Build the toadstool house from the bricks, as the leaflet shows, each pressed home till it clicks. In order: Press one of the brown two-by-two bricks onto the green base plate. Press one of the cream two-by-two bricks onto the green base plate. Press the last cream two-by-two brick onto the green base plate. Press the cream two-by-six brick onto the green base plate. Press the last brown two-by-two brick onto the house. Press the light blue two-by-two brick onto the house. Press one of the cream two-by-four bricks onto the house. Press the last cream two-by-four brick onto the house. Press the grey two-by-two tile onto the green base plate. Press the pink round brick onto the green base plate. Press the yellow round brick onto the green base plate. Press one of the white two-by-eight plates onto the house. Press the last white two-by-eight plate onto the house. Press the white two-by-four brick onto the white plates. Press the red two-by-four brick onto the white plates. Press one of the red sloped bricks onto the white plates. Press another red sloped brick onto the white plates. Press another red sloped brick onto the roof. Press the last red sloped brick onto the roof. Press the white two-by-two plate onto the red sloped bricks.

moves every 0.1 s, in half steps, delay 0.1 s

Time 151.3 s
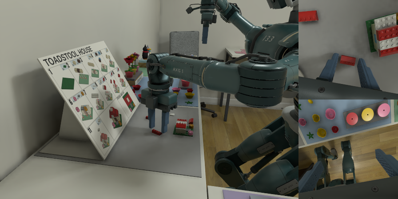C520 R568534530500600500518500598110e612500588 L510593416501600500577500436041e558535359

hold
hold
L500500500500502500460
hold
L500500500500500500500
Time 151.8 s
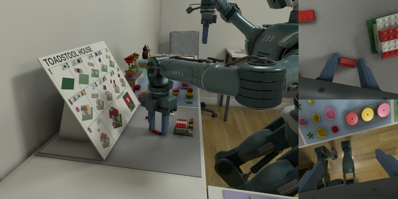C520 R568534530500600500518500598110e612500588 L510595416500600500577500436037e558536359

hold
L500498500
L500480500
L501462502500498500500
L505448503500486500500
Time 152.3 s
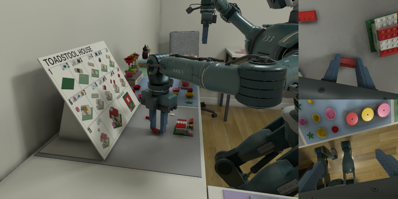C520 R568534530500600500518500598110e612500588 L510592416500600500577500436031e558535359

L514444506500474500500
L536464519500468500500
L557488532500468500500e503490497
L568502537499468498500e503490497
L570506536499468498500e500500500
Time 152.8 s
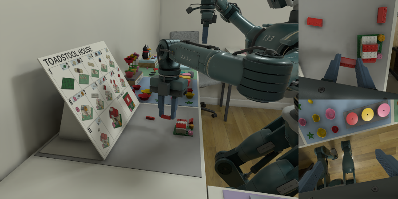C520 R568534530500600500518500598110e612500588 L521583423500600500592500460031e559531358

L559508531500468500500e499502502
L544508523500470500500
L525506514500482500500
hold
hold
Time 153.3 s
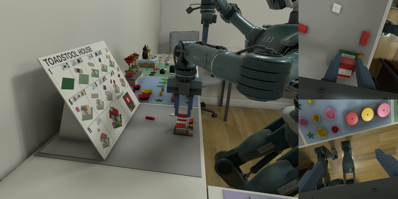C520 R568534530500600500518500598110e612501588 L531585428500600500598500479031e558532358

hold
L498510501
L498518501501498498500
L499516498
L499510496500500500500
L499506498
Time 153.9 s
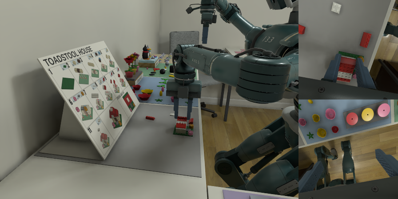C520 R568534530500600500518500598110e612501588 L531588428501600500598499480031e558533358

L500506500
L504504499
L506504498
L501504498
L496504499
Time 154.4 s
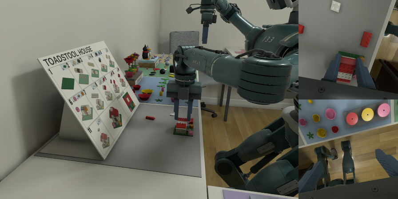C520 R568534530500600500518500598110e612501588 L531588428501600500598499480031e559533358

L496510499
L498518501
L500524500496500501500
L500528500
L499528498504500499500
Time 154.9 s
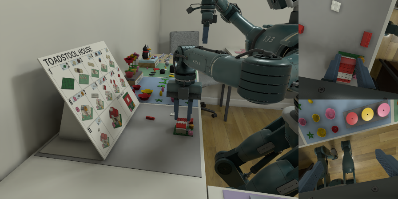C520 R568534530499600500518500598110e612501588 L531589428500600498598500480031e558533358

L498526499512500497500
hold
hold
hold
L499514498
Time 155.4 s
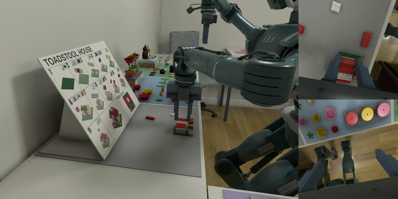C520 R568534531499600500518500598110e612501588 L531589428501600503598500480031e560534357

L499504498501500498510
L498502499501500498506
L498500501
L501498502
L500496500
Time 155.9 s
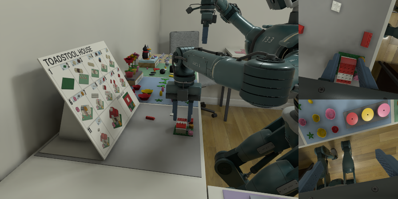C520 R568534530500600500518500598110e612501588 L531589428502600504598499480037e560534357

L500484500
L500472500500498500504
L503476503498484501500
L506488507498470501500
L509494510500464500500
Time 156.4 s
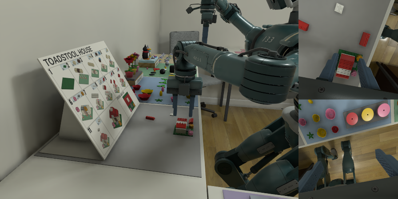C520 R568534530500600500518500598110e612501588 L532584428501600503600499491041e559532357

L512498513499462498500
L514500513499462498500
L514502513498462499500e493494506
L512502513498462501500e493492506
L512502513500464500500e494496508
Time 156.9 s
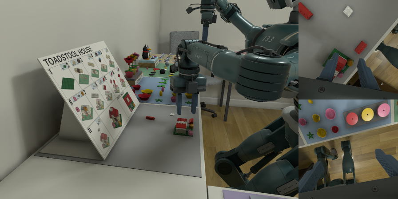C520 R568534530500600500518500598110e612500588 L535584432501600503596498527041e558531359

L512502513499464498500e493498510
L512502513499462498500
L514502513499462498500
L514500513500462500500
L512502513500464500500
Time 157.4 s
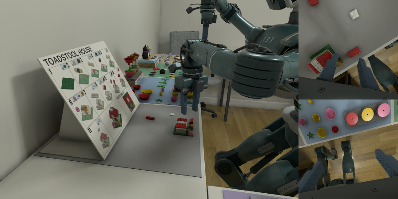C520 R568534530500600500518500598110e612501588 L538584435501600502583497556041e556531361

L511502511500464500500
L509506510498462499500
L507512509498462499500
L505516505500462500500
L504518501500464500500
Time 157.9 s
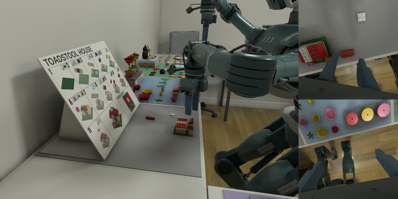C520 R568534530500600500518500598110e612501588 L541587438501600502555498584041e554532363

L502518499499464498500
L498518501499462498500e499498502
L500514500498462501500e498500501
L500510500498466501500e499502498
L500508500500480500500
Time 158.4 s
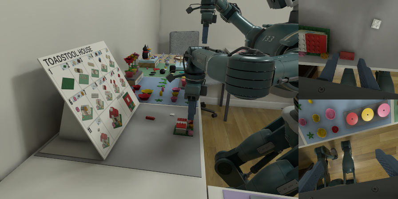C520 R568534530500600500518500598110e612500588 L541590438501600501526499596041e554533363

L500502500500492500500
hold
hold
L497506497
L496510495
